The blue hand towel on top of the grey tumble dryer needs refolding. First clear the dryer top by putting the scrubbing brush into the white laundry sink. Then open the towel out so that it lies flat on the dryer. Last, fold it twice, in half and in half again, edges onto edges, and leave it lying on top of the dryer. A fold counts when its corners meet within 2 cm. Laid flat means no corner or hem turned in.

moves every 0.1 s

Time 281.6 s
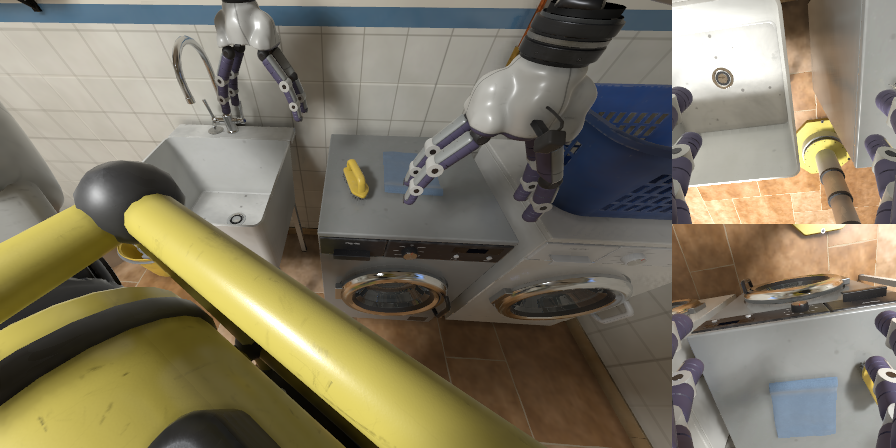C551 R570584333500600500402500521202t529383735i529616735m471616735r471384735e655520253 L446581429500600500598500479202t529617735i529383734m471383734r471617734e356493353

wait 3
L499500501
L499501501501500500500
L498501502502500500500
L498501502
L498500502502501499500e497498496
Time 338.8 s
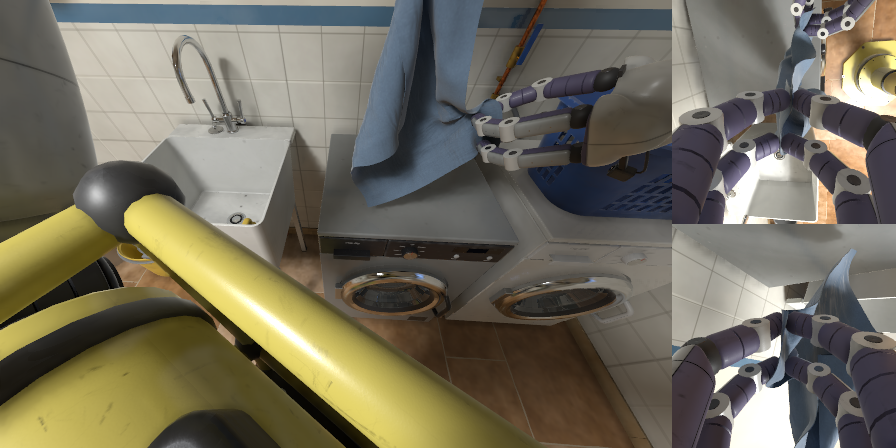C551 R581560355448553567433525430000t529493735i529514735m471512735r471488735e689564211 L542491366508599512491513401000t529520733i529495733m471483734r471508734e430459341

R521474483493496486500 L488508487496479499500e486495494
R520476485493496486500 L488509487496479499500e485496494
R519476484492496486500 L488511486496478499500e485496494
R517477484492495486500 L488512486496479499500e486499499
R517477485493495486500 L488513485496479499500e485500501
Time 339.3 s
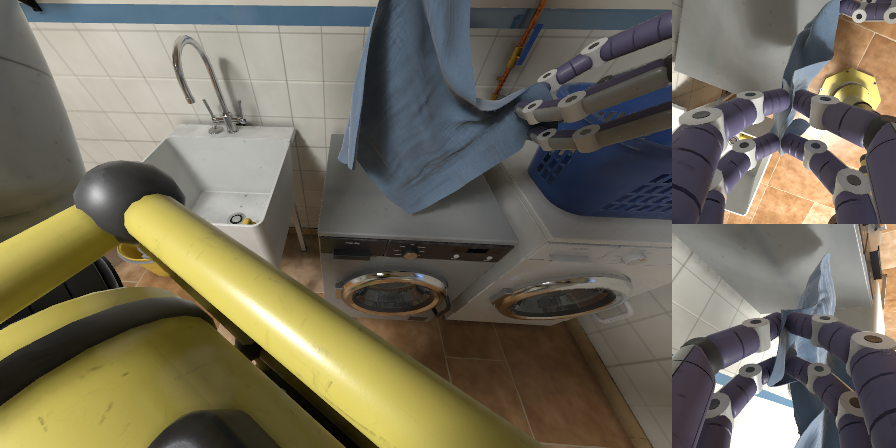C551 R592548345458571556447531421000t529493735i529513735m471512735r471489735e687546213 L535497358506599509532507405000t529520733i529495733m471483734r471508734e421456338

R514479487492495486500 L487514487496479499500e484498497
R513479486492495486500 L487515486496478500500
R512480486492494487500 L487516485496479500500
R512481487492494487500 L489518485497479500500
R509482488492494487500 L488519486497479500500e485500499
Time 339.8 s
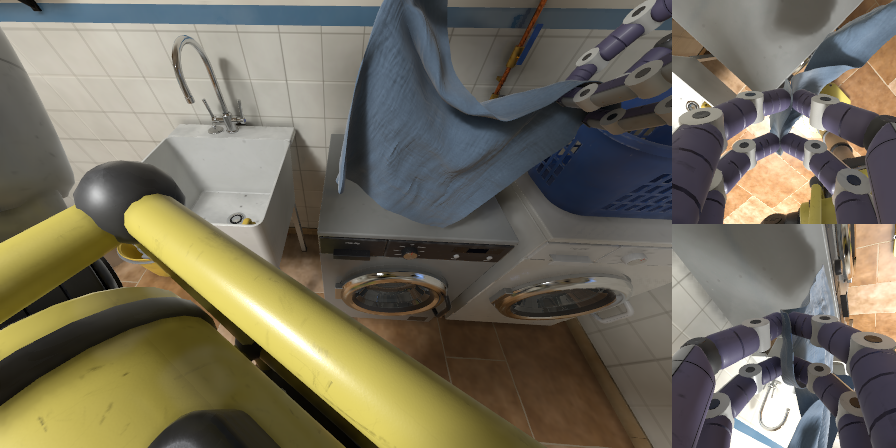C551 R599538337471586542463530412000t529492735i529513735m471512735r471489735e681530218 L528507350504600507567502426000t529520733i529495733m471483734r471508734e413455334

R508482487491494487500 L487520485496478500500e485504505
R507483487491494487500 L486521485496478500500e485507509
R507484488491494487500 L487522486497478500500e486508509
R507484488491494488500e478464510 L488522485497479500500e487510511
R507483488490493488500e477459504 L487522484497479501500e488510511
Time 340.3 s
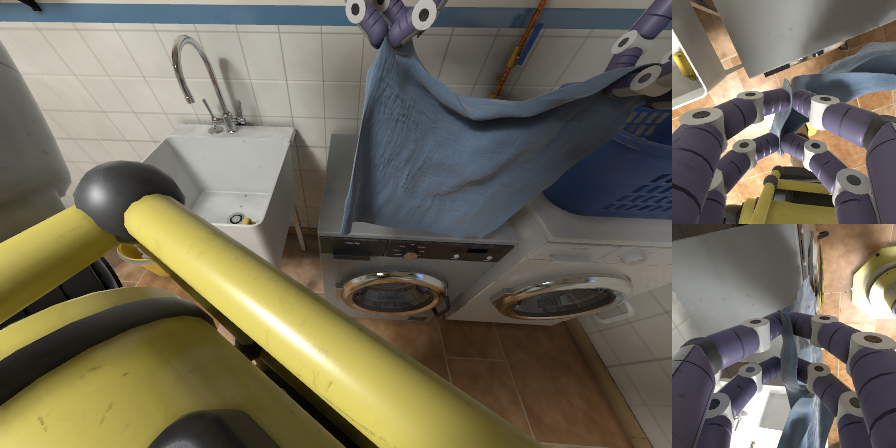C551 R604529329486596524480521404000t529492735i529513734m471512735r471489735e672513225 L521518342502600504592499460000t529520733i529495733m471483734r471508734e404457337

R506483488491493489500e477458501 L487521486496479501500e489510513
R506485488491494489500e477460500 L488520487496480501500e490510513
R506487489492495490500e478464498 L489519488497482501500e492512514
R504490493494496493500e482473498 L492513491498487501500e495509510
R503493495496497495500e488482498 L496508494498492501500
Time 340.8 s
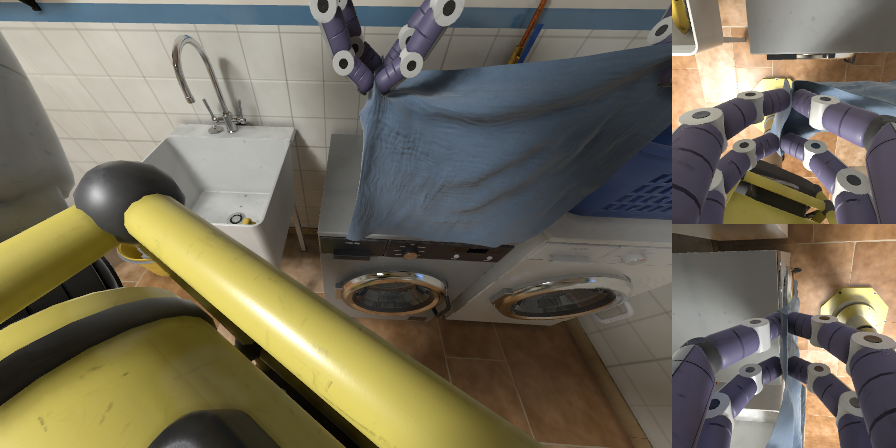C551 R608523323499600510493510401000t529492735i529512734m471512735r471489735e661495224 L516528335501600501600500492000t529520733i529495733m471483734r471508734e399462343

Re494491498 L499503497m500534483
L500500499499499500500
hold
hold
hold
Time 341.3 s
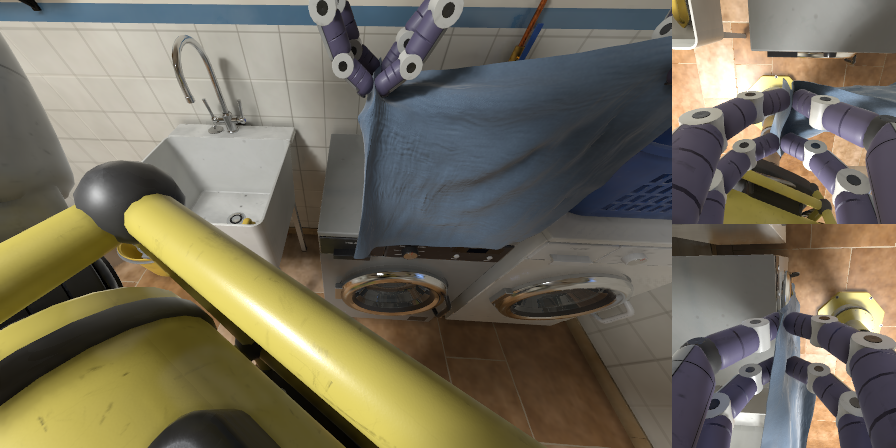C551 R608522323500600509494509401000t529492735i529512734m471512735r471489735e660492224 L515528335500600500600500494000t529520733i529495733m471483734r471508734e399462343

hold
hold
hold
hold
hold
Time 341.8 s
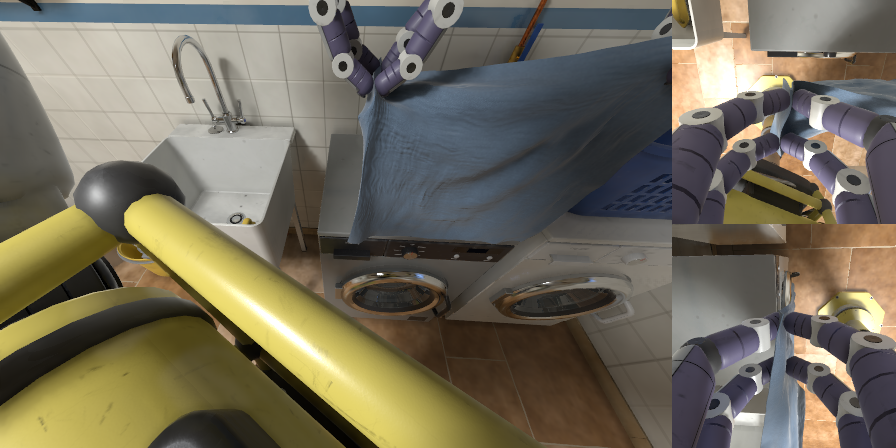C551 R608522323500600509494509401000t529492735i529512734m471512735r471489735e660492224 L515528335500600500600500494000t529520733i529495733m471483734r471508734e399462343

hold
hold
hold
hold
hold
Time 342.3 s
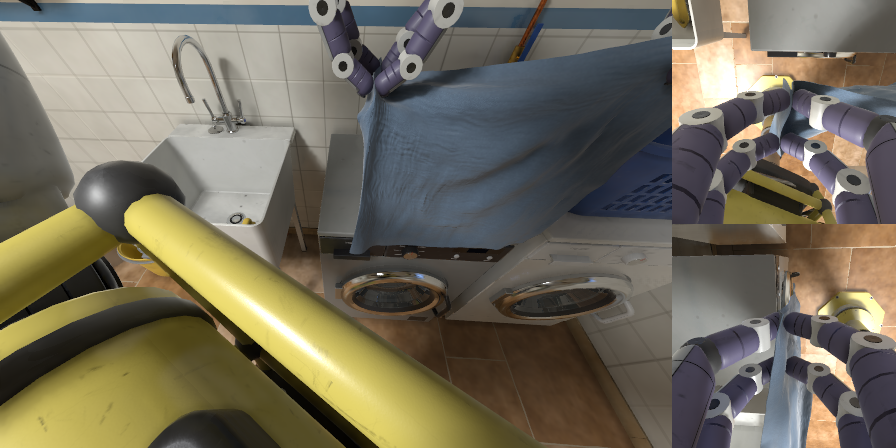C551 R608522323500600509494509401000t529492735i529512734m471512735r471489735e660492224 L515528335500600500600500494000t529520733i529495733m471483734r471508734e399462343

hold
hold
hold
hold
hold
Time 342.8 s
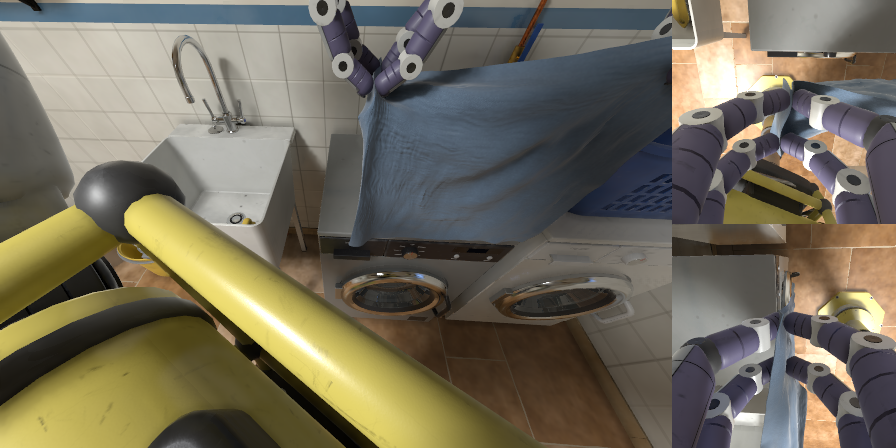C551 R608522323500600509494509401000t529492735i529512734m471512735r471489735e660492224 L515528335500600500600500494000t529520733i529495733m471483734r471508734e399462343

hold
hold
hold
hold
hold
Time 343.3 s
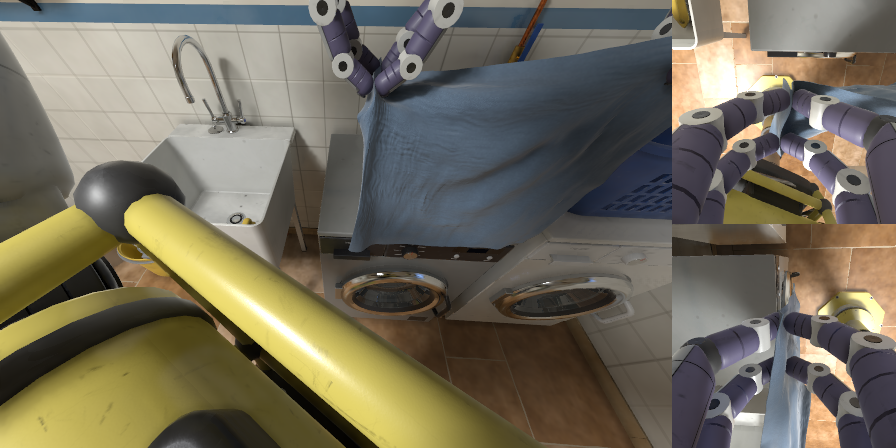C551 R608522323500600509494509401000t529492735i529512734m471512735r471489735e660492224 L515528335500600500600500494000t529520733i529495733m471483734r471508734e399462343

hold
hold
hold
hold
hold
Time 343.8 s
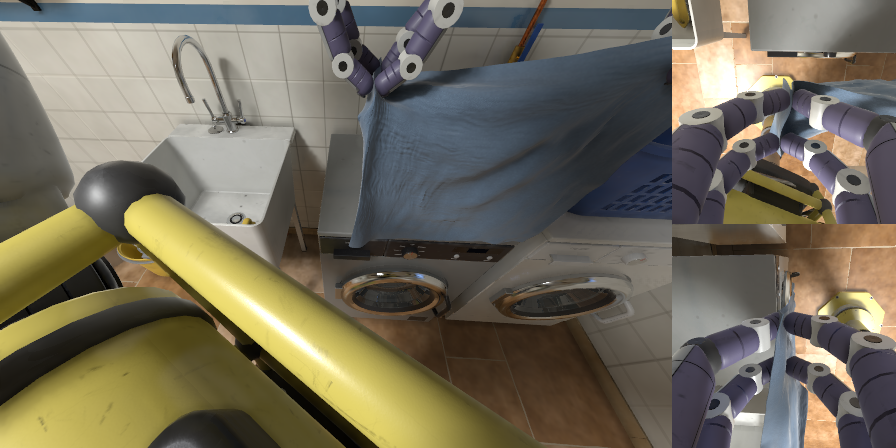C551 R608522323500600509494509401000t529492735i529512734m471512735r471489735e660492224 L515528335500600500600500494000t529520733i529495733m471483734r471508734e399462343

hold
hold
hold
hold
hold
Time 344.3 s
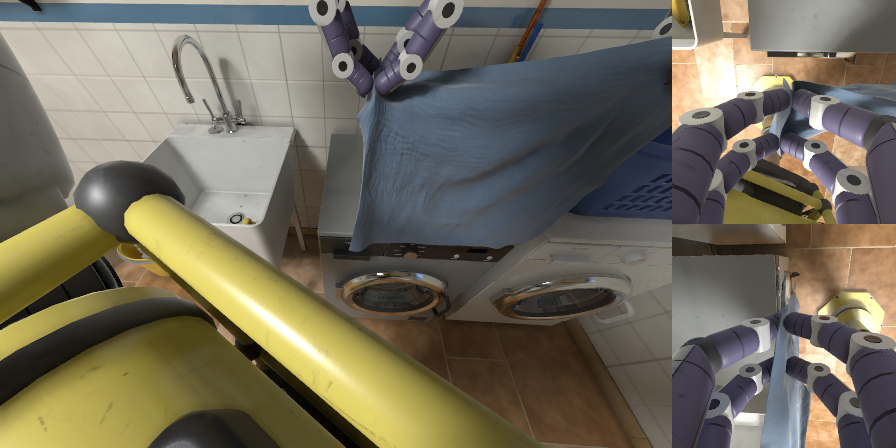C551 R608522323500600509494509401000t529492735i529512734m471512735r471489735e660492224 L515528335500600500600500494000t529520733i529495733m471483734r471508734e399462343

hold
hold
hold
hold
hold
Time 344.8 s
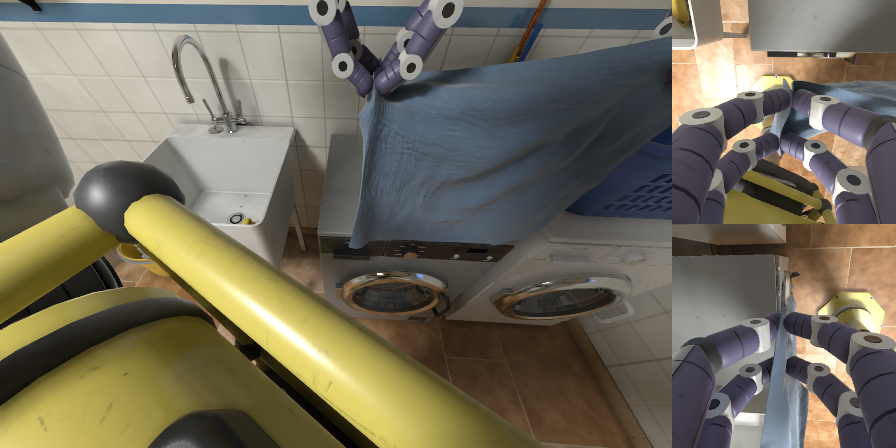C551 R608522323500600509494509401000t529492735i529512734m471512735r471489735e660492224 L515528335500600500600500494000t529520733i529495733m471483734r471508734e399462343

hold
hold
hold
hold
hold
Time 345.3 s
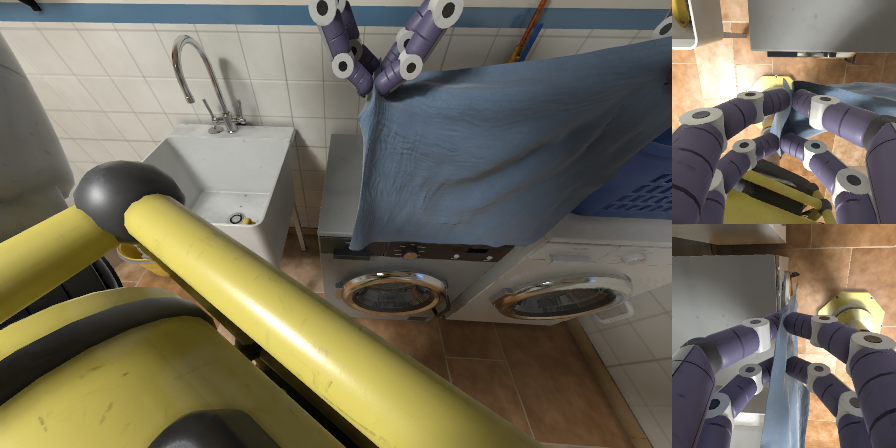C551 R608522323500600509494509401000t529492735i529512734m471512735r471489735e660492224 L515528335500600500600500494000t529520733i529495733m471483734r471508734e399462343

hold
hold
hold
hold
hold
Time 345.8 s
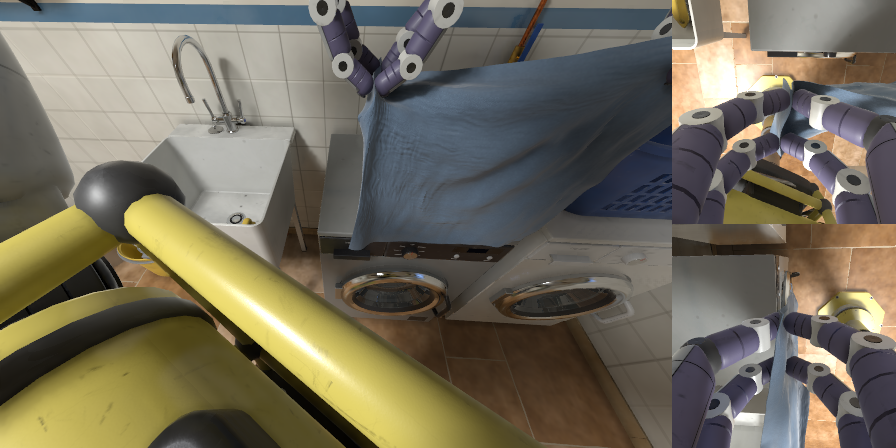C551 R608522323500600509494509401000t529492735i529512734m471512735r471489735e660492224 L515528335500600500600500494000t529520733i529495733m471483734r471508734e399462343

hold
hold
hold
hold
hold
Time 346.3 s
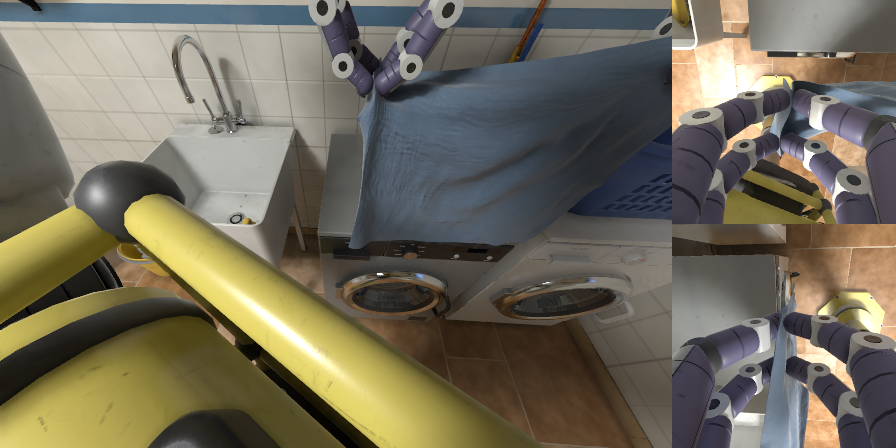C551 R608522323500600509494509401000t529492735i529512734m471512735r471489735e660492224 L515528335500600500600500494000t529520733i529495733m471483734r471508734e399462343

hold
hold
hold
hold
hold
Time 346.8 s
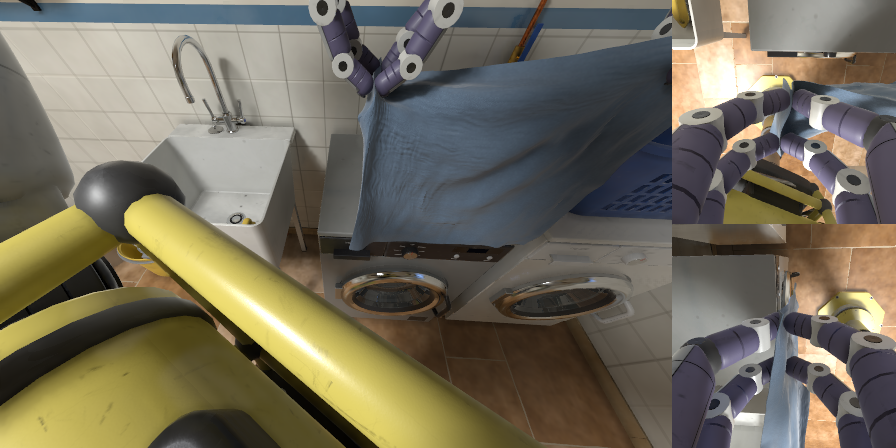C551 R608522323500600509494509401000t529492735i529512734m471512735r471489735e660492224 L515528335500600500600500494000t529520733i529495733m471483734r471508734e399462343

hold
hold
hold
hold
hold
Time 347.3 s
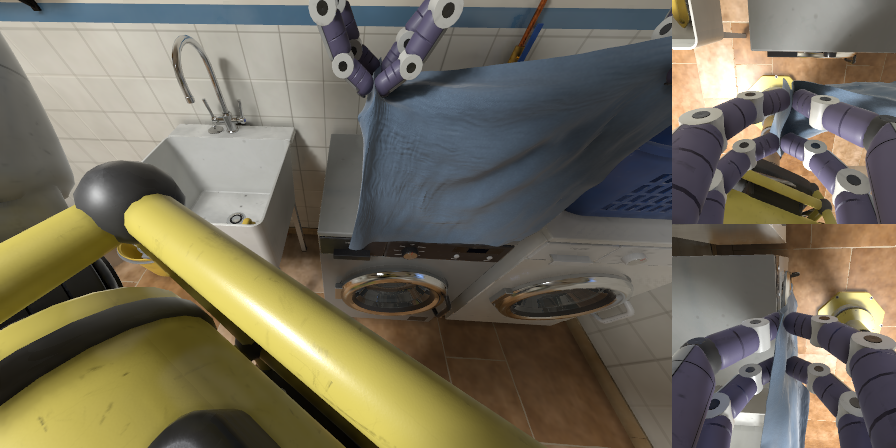C551 R608522323500600509494509401000t529492735i529512734m471512735r471489735e660492224 L515528335500600500600500494000t529520733i529495733m471483734r471508734e399462343

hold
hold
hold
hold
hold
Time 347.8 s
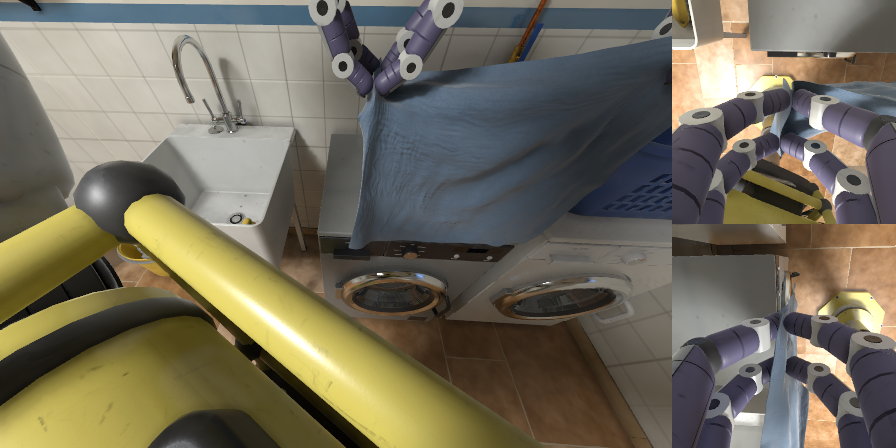C551 R608522323500600509494509401000t529492735i529512734m471512735r471489735e660492224 L515528335500600500600500494000t529520733i529495733m471483734r471508734e399462343

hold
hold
R500505499e502499497 L500506499500500502500
R499513498e503497492 L499514498500500503500
R497525497e504494485 L499525497500500505500
R496536495e506494480 L497535495500500507500
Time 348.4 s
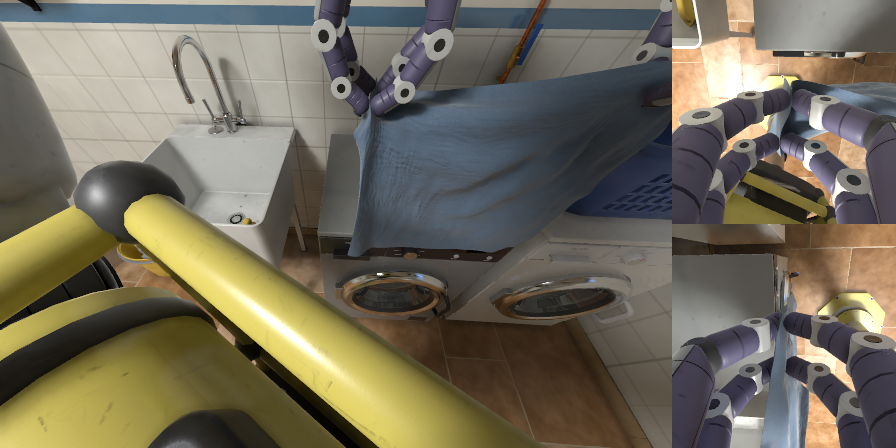C551 R607530322501600509494509401000t529492735i529512734m471512735r471489735e661491221 L515537334495600500600505494000t529520733i529495733m471483734r471508734e401462344

R495543494e510502483 L497544494500500509500
R495547493e515513490 L497548494500500510500
R496549495e516518495 L498549495500500510500
R496550496e515519497 L498549496500500509500
R496549496 L497549496501500508500
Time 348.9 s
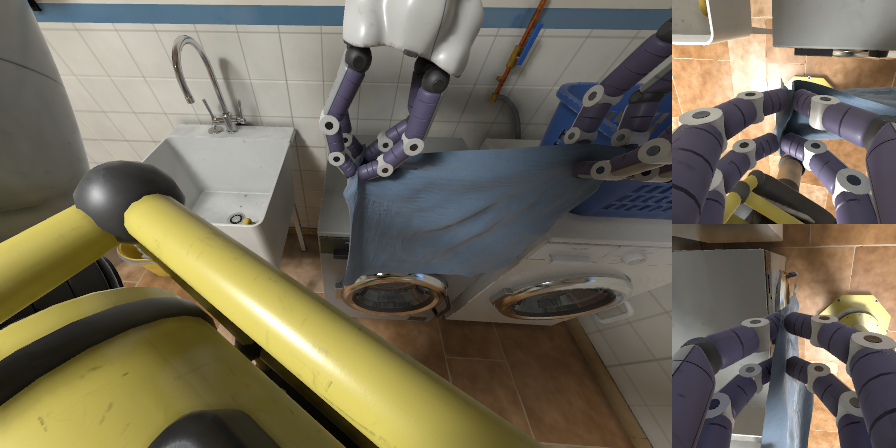C551 R604556319501600509494509401000t529492735i529512734m471512735r471489735e667496216 L512563331477597501597523494000t529520733i529495733m471483734r471508734e415463347

R496551498e515527504 L497549497501500508500e529506508
R496551500e514529507 L498549499500500508500e531507508
R497551501 L499549501500500507500e532509509
R498550501 L499549501500500506500e532511510
R498550502 L499549501501500506500e533513509
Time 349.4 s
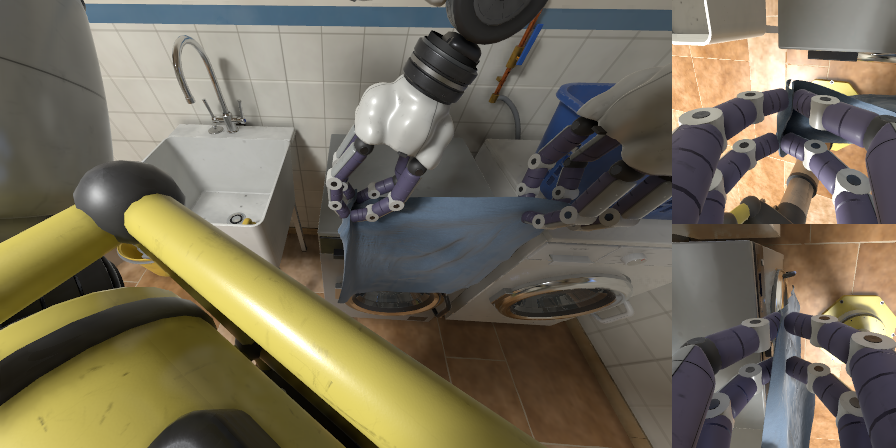C551 R602584319501600509494509401000t529492735i529512734m471512735r471489735e673509219 L511590331462593502592538494000t529520733i529495733m471483734r471508734e433468352

R498550504 L499547503501500506500e533515509
R498549507 L499547505501500506500e532517510
R499545512 L500543510500500505500e528517511
R500540518 L500538515500500503500
R501534525 L501530520501500502500
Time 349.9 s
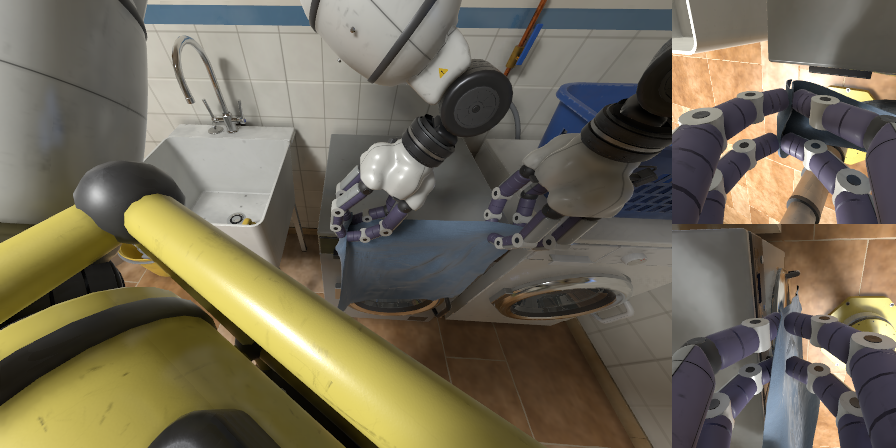C551 R601608326500600508494508401000t529492735i529512734m471512735r471489735e674520226 L510613336452588502588548494000t529520733i529495733m471483734r471508734e451478357

R502530528 L501525522501500501500
R503525531502500500500 L502520524e503518514
R503522533 L502518526500500500500e496527523
R503520533 L502515528501500500500e496525521
R504517533503500499500 L503514528501500500500e498519515
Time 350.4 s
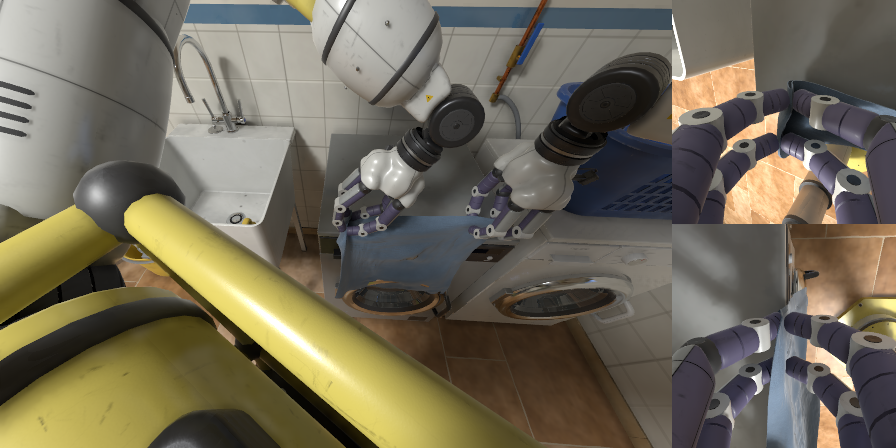C551 R602621342500600508494508400000t529492735i529512734m471512735r471489735e670528237 L511623349450587502586550494000t529519733i529495733m471483734r471508734e454490366

R506514533 L506510529e496524518
R507511533 L507508529e495525518
R508509533503500500500 L507506530
R510506531504501500500 L509503530501500500500
R511503531 L510501529
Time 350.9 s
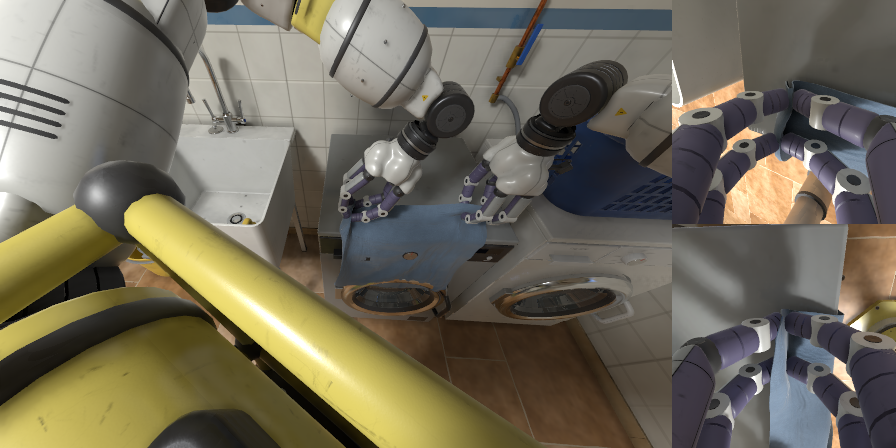C551 R606626360500599510494510401000t529492735i529512734m471512735r471489735e664534248 L515627365450586501586550494000t529520733i529495733m471483734r471508734e453501374

R510503531503500499500 L509502529
R509504531503500499500 L508503529
R509504529 L508502528
R508502523503500499500 L507501522
R505502516 L505501516e503500499
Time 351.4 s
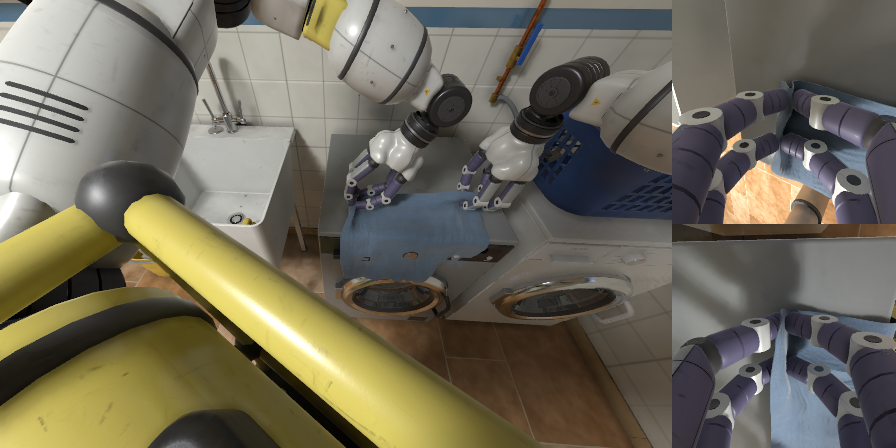C551 R611628374500599512494512401000t529492735i529512734m471512735r471489735e658538256 L520629378449586501586551494000t529520733i529495733m471483734r471508734e455506376

R502501508 L502500508
hold
R501499500
hold
hold
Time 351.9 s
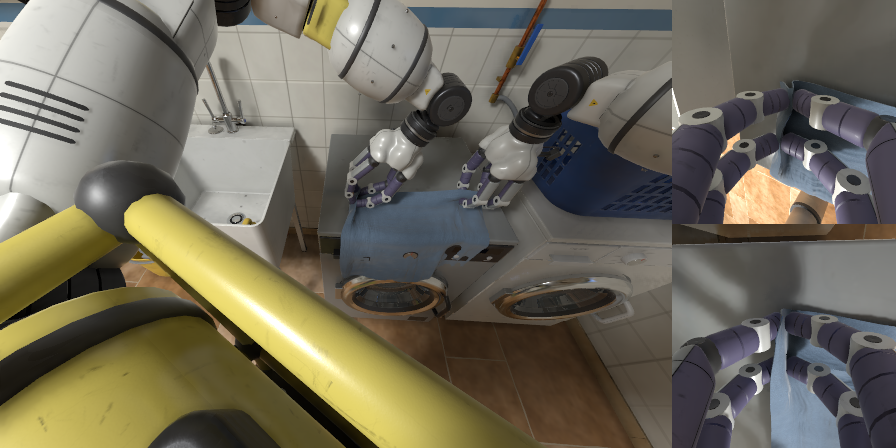C551 R611628376500599513494513401000t529492735i529513734m471512735r471489735e658538256 L520628379450587502586550494000t529520733i529495733m471483734r471508734e456505376

hold
hold
hold
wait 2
R500500506501500500500 L500500506
R501500513502500500500 L501500514500500499500
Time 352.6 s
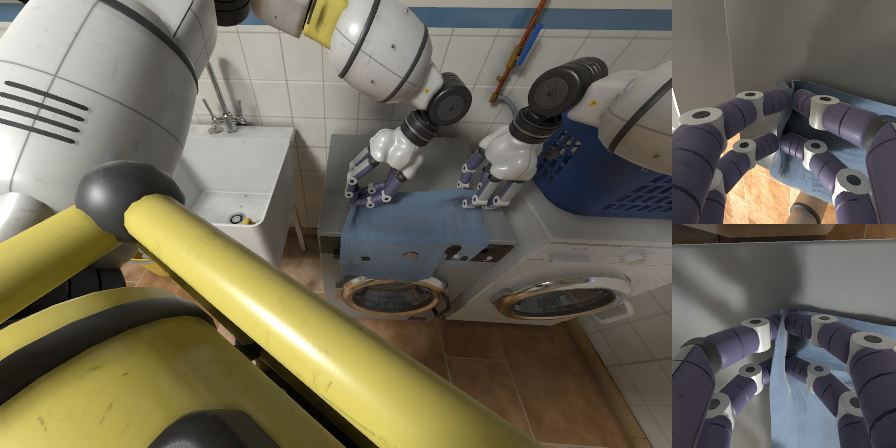C551 R611628376500599514494514401000t529492735i529513734m471512735r471489735e658538257 L520628380450587503586550494000t529520733i529495733m471483734r471508734e455505376

R502500524503500500500 L501500525500500498500
R502500532505501499500 L500501533500500497500
R502500536506501499500e485503515 L501500537500500496500
R502500537507500499500e485502514 L501501537501501496500e486513510
R503500538507500499500 L501501538502501496500e483519513
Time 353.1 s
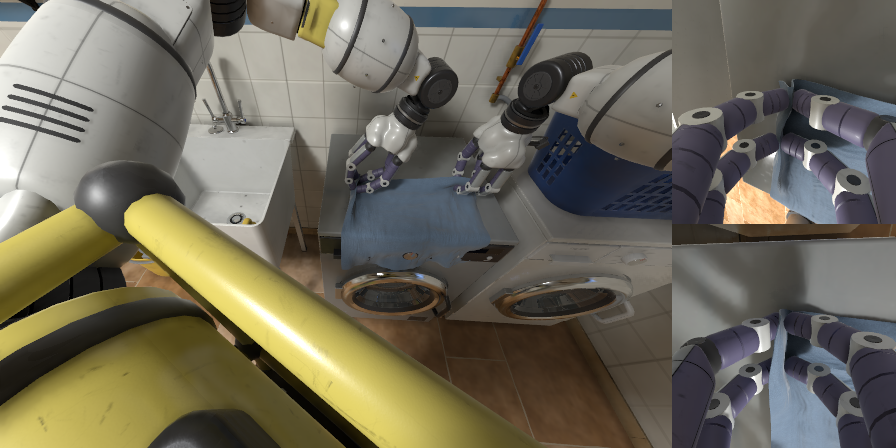C551 R612628393500598521494521402000t529492735i529513734m471512735r471489735e650540264 L521628397455589502589545494000t529520733i529495733m471483734r471508734e450510380

R503501539507501499500 L501501539501500496500e487516510
R503501538508501498500 L500501539501500496500
R503500537508500498500 L501500539502501495500
R503499536508500499500 L500500536502501493500
R503500535508501499500 L499501535501501492500
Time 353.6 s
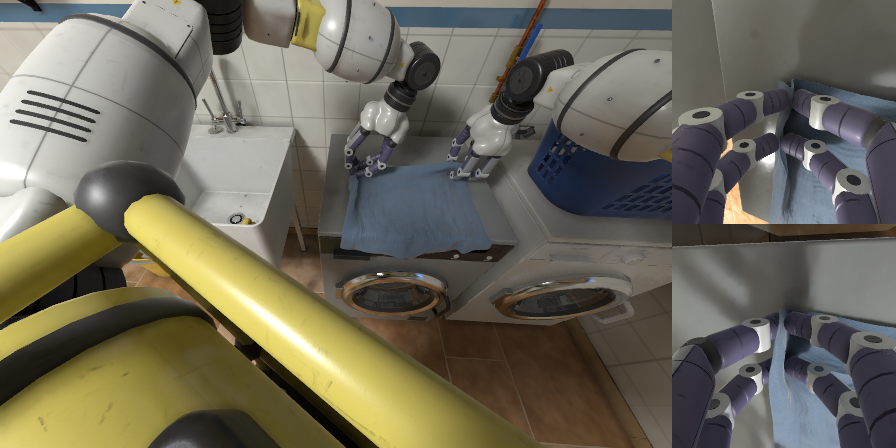C551 R614628414501595530494530405000t529492735i529513734m471512735r471489735e639545274 L522629418463593501593537494000t529520733i529495733m471483734r471508734e445518384

R502502532508501498500 L498502533501501490500
R502501529508501498500 L498501531501500489500
R502500525508500498500 L498501525501500489500
R502500522507500499500 L498501522501500489500e472502504
R503501520506501499500 L498502520501500489500
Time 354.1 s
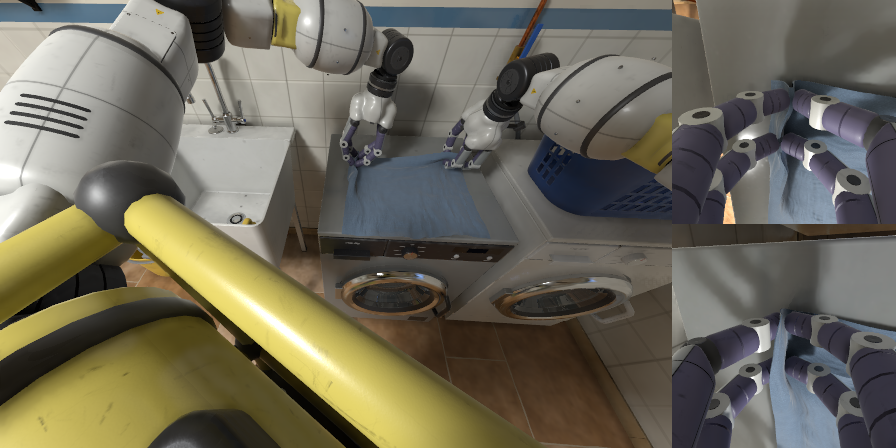C551 R615629429502592539494539408000t529492735i529513735m471512735r471489735e631549279 L522630433480598501598520494000t529520733i529495733m471483734r471508734e433522388

R502500519506501499500 L497501519501500490500
R501499516505500499500 L498501515501500492500
R502500511504500499500 L499501511501500493500
L500501505
R500500501
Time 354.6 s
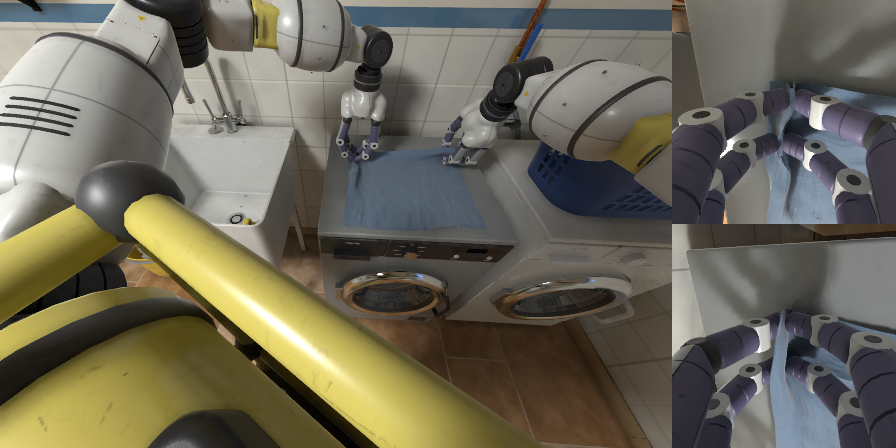C551 R616629436503589545494545411000t529492735i529513735m471512735r471489735e628551281 L522631441493600501600507494000t529520733i529495733m471483734r471508734e424524389

hold
hold
R500500501
hold
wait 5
L500501500499500499500
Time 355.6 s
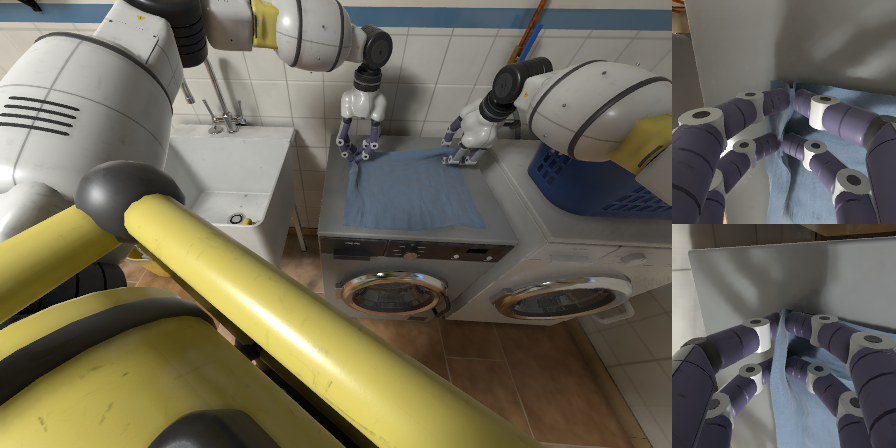C551 R615629436503589545494545411000t529492735i529513735m471512735r471489735e628551281 L522630440493600501600507494000t529520733i529495733m471483734r471508734e423524389

L500502500499500498500
L499504500500500497500
L499504500500501496500
L499503500499501496500
L499502501499500497500
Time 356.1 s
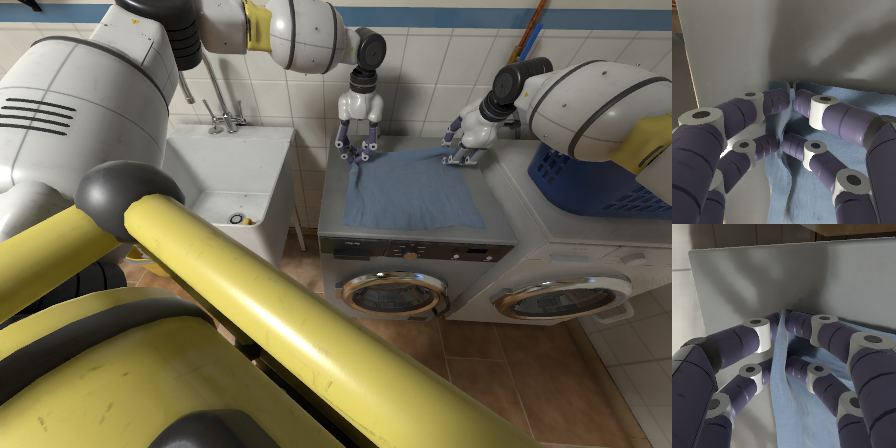C551 R615629436503589545494545411000t529492735i529513735m471512735r471489735e628551281 L522632440498600500600502493000t529520733i529495733m471483734r471508734e419526390

L500502500
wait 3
Li500531483
Lt501486493i500520488m500525488r500476486
Lt501503499i500493498m500501497r500504497
Lt501518502i500469502m500480501r500528501
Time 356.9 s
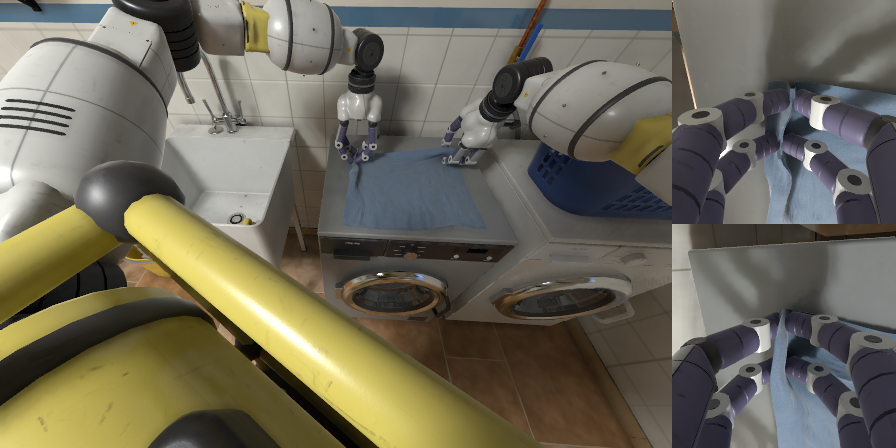C551 R615629436503589545494545411000t529492735i529513735m471512735r471489735e628551281 L522633440500600500600500493000t529520732i529494732m471484733r471509733e418526390

Lt501522503i500464503m500474502r500533502
Li500469504m500475503r500530503
Li500487501m500489501r500513501
Lt500503500r500504500
hold
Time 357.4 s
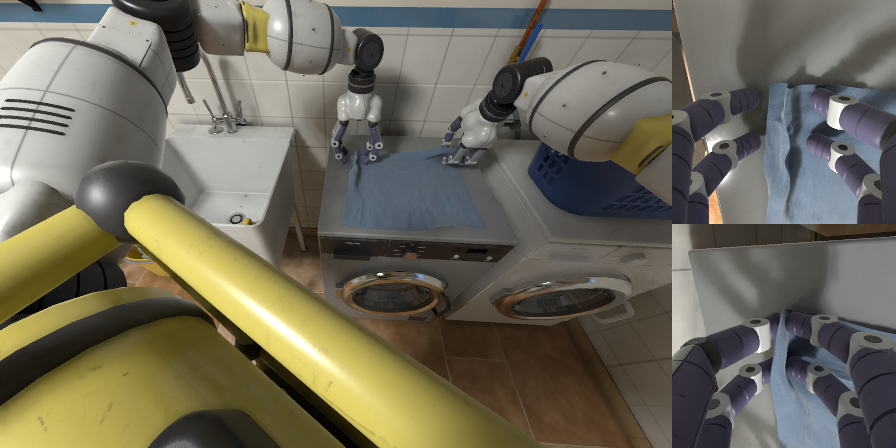C551 R615629436503589545494545411000t529492735i529513735m471512735r471489735e628551281 L522632440500600500600500493057t530541735i529459735m471459735r471541735e418526390

L499501501
L497501501t499500500r500500499
L496501500t500499500
L496501500r500499500
L497500500
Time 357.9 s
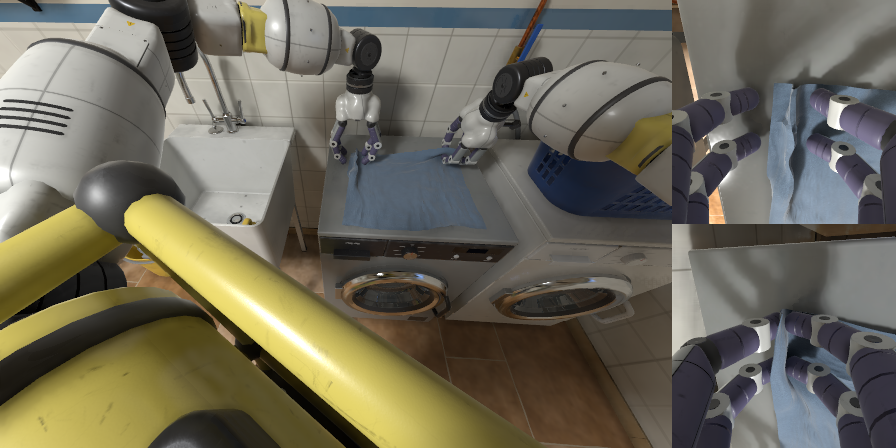C551 R615629436503589545494545411000t529492735i529513735m471512735r471489735e628551281 L520633441500600500600500493056t530541735i529459735m471459735r471542734e416526390

L497501500
L496501500500500500500
L496501500
L496501500
L496501500r500498500
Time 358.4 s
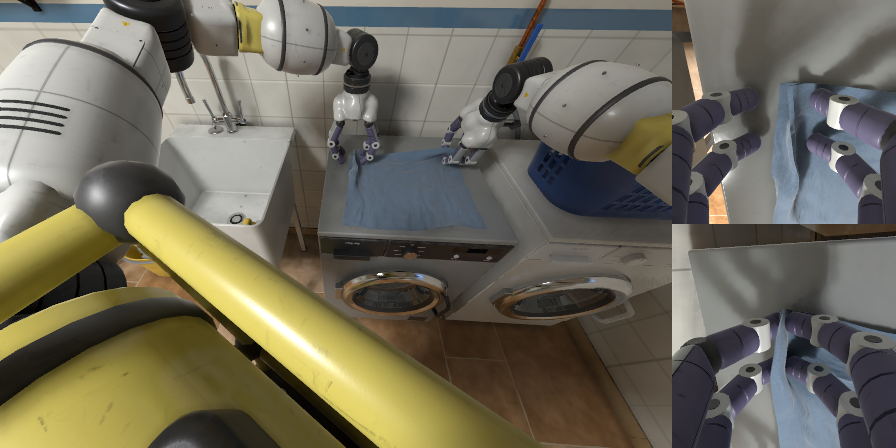C551 R615629436503589545494545411000t529492735i529513735m471512735r471489735e628551281 L518633441500600500600500494056t530541735i529459735m471459735r471542735e414527390

L496501501
L496501501
L496501501r500497500
L495501500
L495501500
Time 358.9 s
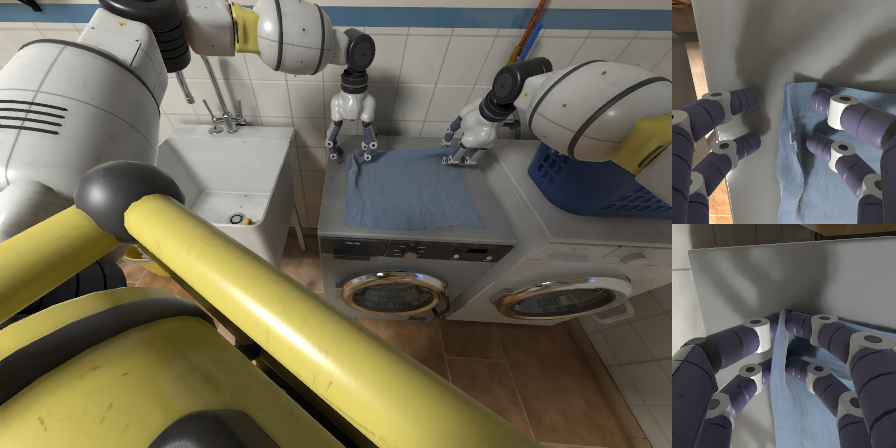C551 R615629436503589545494545411000t529492735i529513735m471512735r471489735e628551281 L516633441501600500600499493058t530543735i529459735m471459735r471542735e412527390

L495501501
L496501501t500497499r500497499
L496502500
L497502500t500496499r500497499
L498501500t500495499
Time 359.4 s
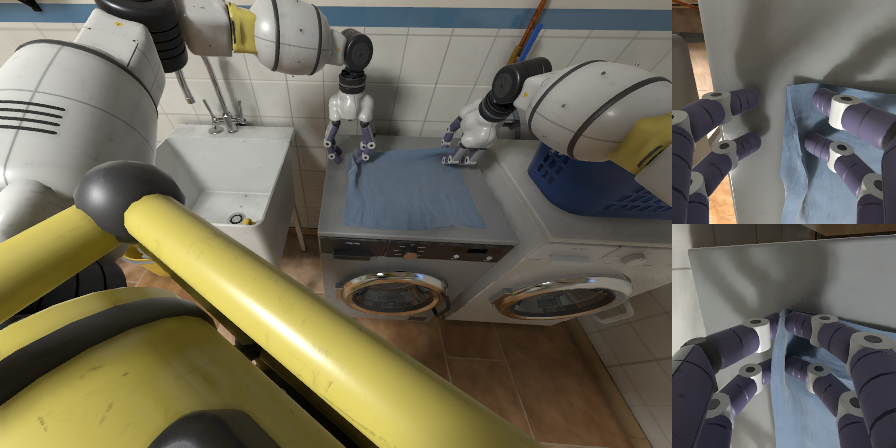C551 R615629436503589545494545411000t529492735i529513735m471512735r471489735e628551281 L515633441500600500600500493059t530544735i529459735m471459735r471539734e411527389

Lt499494499r500501500
Lt499493499
hold
Lt500493498
hold
L500499500500500500500t501497499i500510500m500510500r500491501
L499495500t501499500i500512500m500512500r500489501
L498491499500499501500i500512500m500512500r500489500
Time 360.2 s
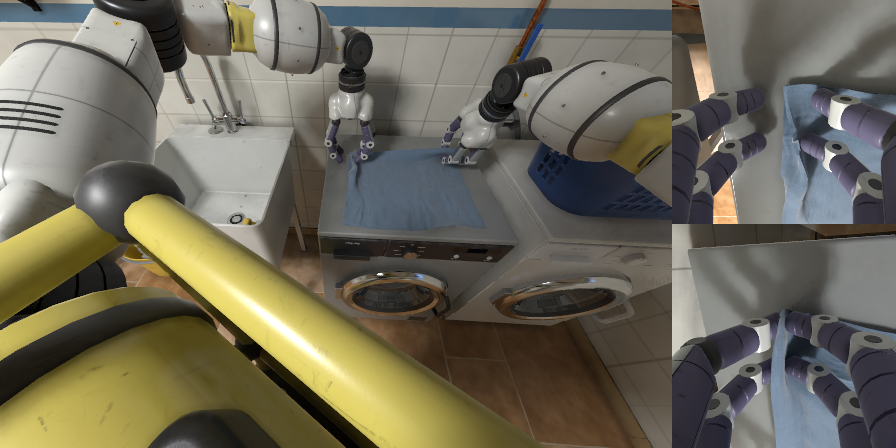C551 R615629436503589545495545411000t529492735i529513735m471512735r471489735e628551281 L515631441501600500600499493050t529543735i529468735m471468735r471532735e410526389

L500486497t500496499i500503499m500503499r500497499
L503485493500499501500t500484496i500515494m500515494r500485494
L505488489t500474493i500527489m500527489r500473489
L507494484t500474491i500532486m500532486r500467486
L508497483t500505503i500492505m500491505r500508505
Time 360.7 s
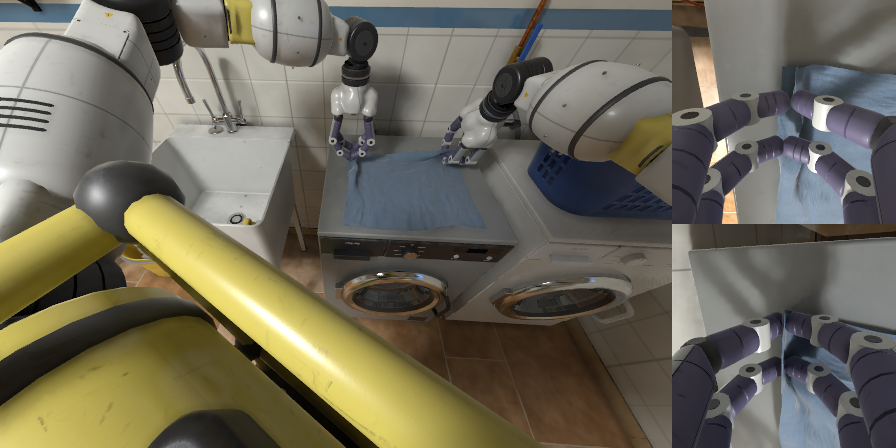C551 R616629436503589545494545411000t529492735i529513735m471512735r471489735e628551281 L517626435500600501600500494000t530518728i529496724m471490727r471510727e410523388

L509500482t500508506i500482510m500487508r500514508
L508500482r500513507
L507500483t500499501
L506500487t500496500e503496499
L504500491t500493498i500511496m500511496r500489496e503496499
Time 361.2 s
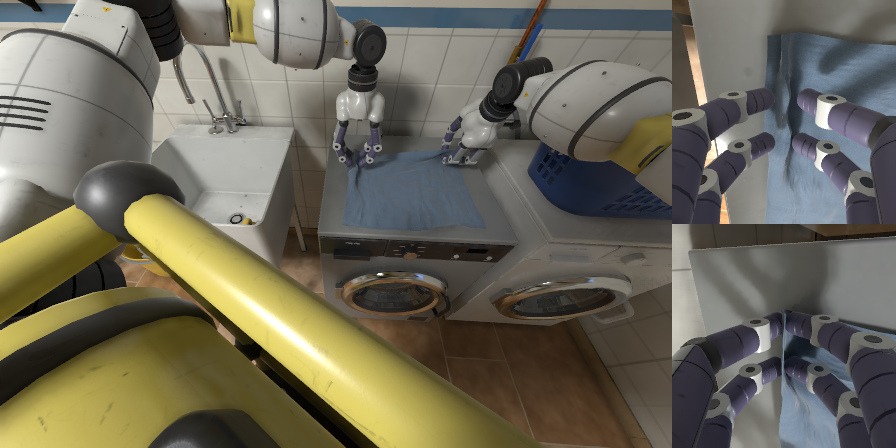C551 R615629436503589545494545411000t529492735i529513735m471512735r471489735e628551281 L521626427499600501600501494024t530526734i529477735m471477735r471523735e412521388

Lt500499500i500499500m500499500r500501500
Lt500499500i500498500
L500500501t500501501m500494502r500506502
hold
hold
hold
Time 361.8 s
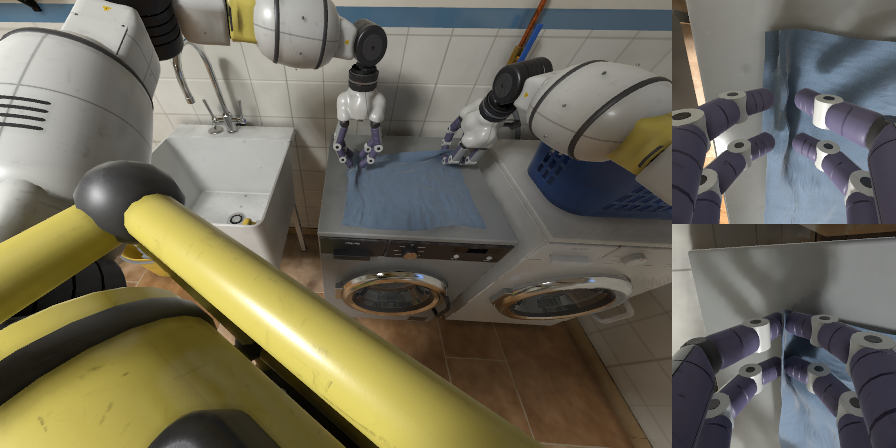C551 R615629436503589545494545411000t529492735i529513735m471512735r471489735e628551281 L521626426500600500600500494022t530524734i529476734m471477735r471523734e412521388

L501501505
L501502510
L502504517
L503507520
L505511517
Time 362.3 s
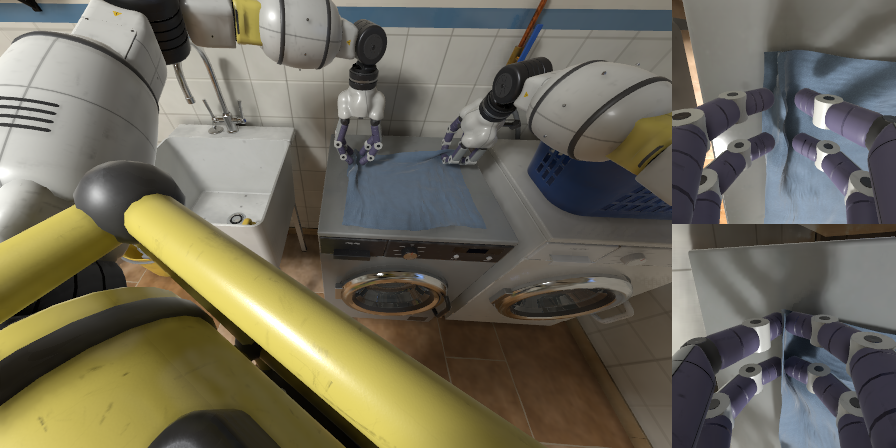C551 R615629436503589545494545411000t529492735i529513735m471512735r471489735e628551281 L522627433500600499600500494022t530524734i529476734m471477735r471523734e415523389

L506514510
L505513504
L504510500
L503505500
hold
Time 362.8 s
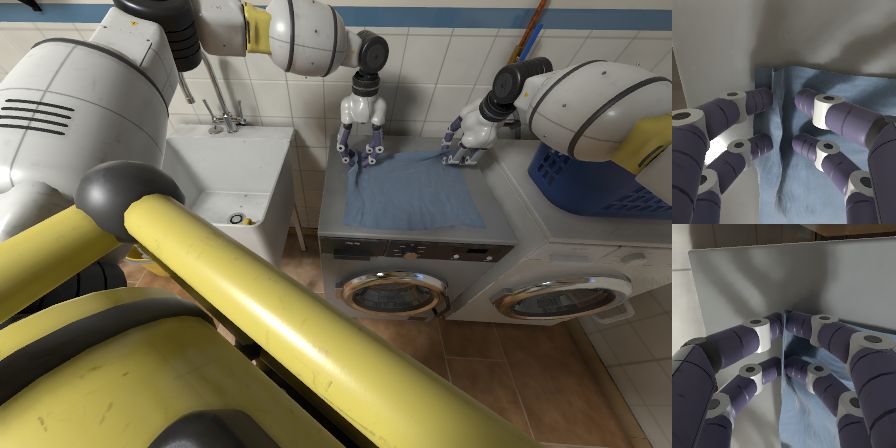C551 R615629436503589545494545411000t529492735i529513735m471512735r471489735e628551281 L524633435499600500600501494022t530524734i529476734m471476735r471523734e419526390

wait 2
L500502500
L500504500i500500501
L500505500
L500506500
Lm500499500
hold
L500507500
hold
Lr500501501
Lr500502501
Lm500500501
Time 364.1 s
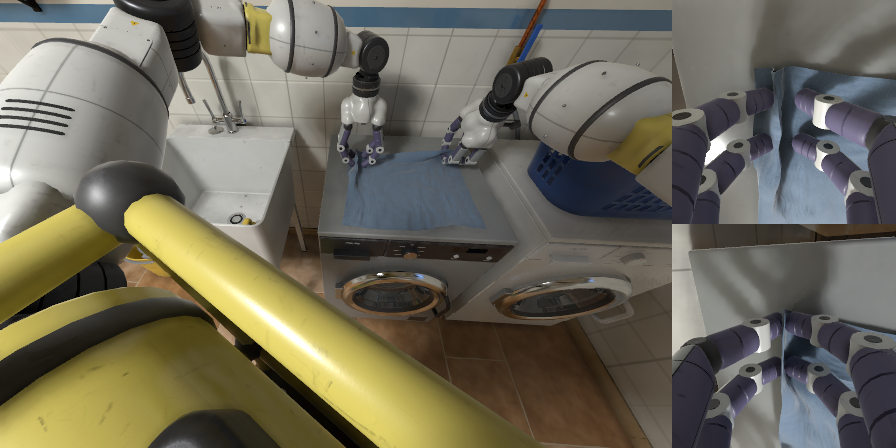C551 R616629436503589545494545411000t529492735i529513735m471512735r471489735e628551281 L525633436499600500600501494022t530524734i529476734m471476734r471523734e419526390

L499506500t500512500i500485501m500485501r500516501
L498507500t500524500i500470500m500470500r500532500
L496507500t500524500i500464499m500464499r500537499
L495506500t500516500i500467499m500468499r500533499
L495506501t500507500i500477499m500478499r500522499
